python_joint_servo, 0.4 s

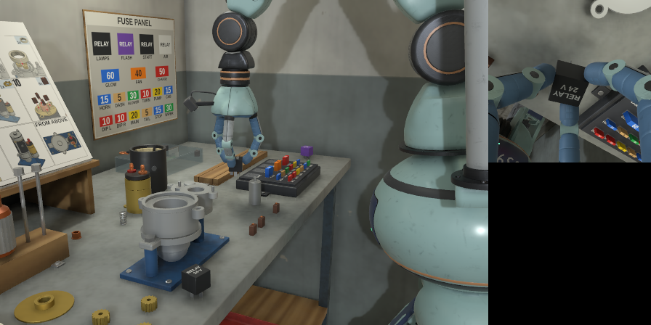R joints -7 17 129 -2 25 88, 353 48 106, 1 0 -100, 18 -98 0, 29, tips 0 -21 146, 20 11 146, -20 12 146. Torso joints 282. Base. Camera -36 836 329, 41 -88 -26, -91 -42 0
arm.servo_j([-0.127, 0.304, 2.254, -0.033, 0.445, 1.542])
arm.gripper.move(0.029)
arm.move_thumb(0.000, -0.021, 0.146)
arm.move_index(0.020, 0.011, 0.146)
arm.move_middle(-0.020, 0.012, 0.146)
torso.move(0.282)
base.move(0.000, 0.000, 0.000)

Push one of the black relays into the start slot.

arm.servo_j([-0.057, 0.299, 2.244, -0.012, 0.457, 1.148])
arm.gripper.move(0.014)
arm.move_thumb(0.000, -0.016, 0.144)
arm.move_index(0.012, 0.007, 0.143)
arm.move_middle(-0.012, 0.007, 0.143)
